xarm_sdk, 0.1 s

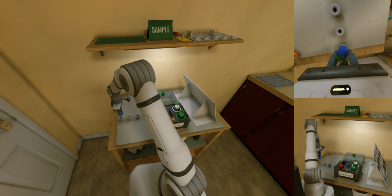R 540 303 126, 1 0 -100, -100 4 -1, 34. Base. Camera 7 142 750, 73 -7 -68, -10 -100 0
arm.set_servo_cartesian([539.9, 303.3, 126.2, -179.3, 0.2, -92.0])
arm.set_gripper_position(260)
base.move(0.0, 0.0, 0.0)

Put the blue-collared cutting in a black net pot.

arm.set_servo_cartesian([538.4, 260.2, 157.7, -179.3, 0.2, -96.8])
arm.set_gripper_position(253)
base.move(0.1, 0.0, 0.0)
